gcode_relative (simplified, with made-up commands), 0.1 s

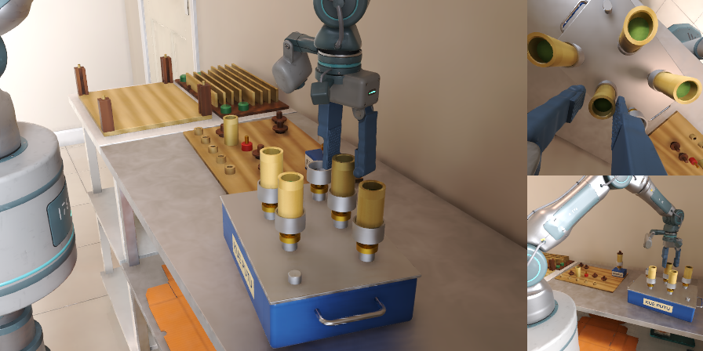R 649 -217 200, -1 1 -100, -64 76 1, 47. Base. Camera 456 -1042 572, 9 90 -43, 99 -10 -1

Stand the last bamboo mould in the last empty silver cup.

G91 G1 X-0.3 Y0.5 Z5.4
